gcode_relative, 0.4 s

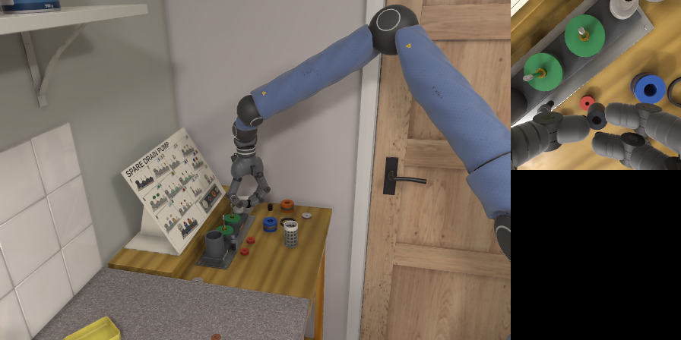R 578 -849 134, 0 0 -100, -92 -40 0, 7, tips 0 -17 159, 15 17 160, -15 7 159. Base. Camera 701 365 795, -11 -91 -40, -99 14 -4

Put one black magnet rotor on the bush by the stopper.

G91 G1 X70.9 Y8.4 Z-4.1 A0.0 B0.0 C0.0 S0.0
M100 (base) -0.1 0.0 -0.1
